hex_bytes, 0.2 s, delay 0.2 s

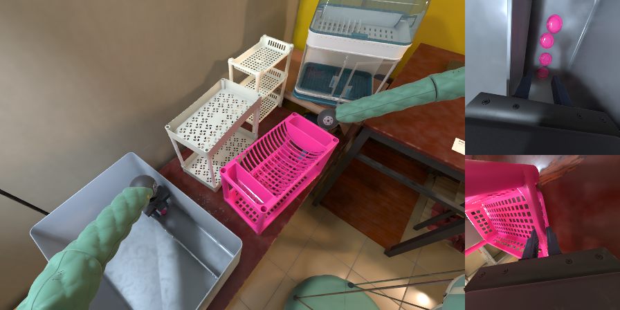R 301 843 574, -41 83 -38, 61 56 56, 16. L -324 861 332, 0 100 0, 62 0 78, 38. Base. Camera 904, -3 82 58, 100 3 0

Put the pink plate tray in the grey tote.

800800800800800800FFF8047FD5AD800800800A83800800800
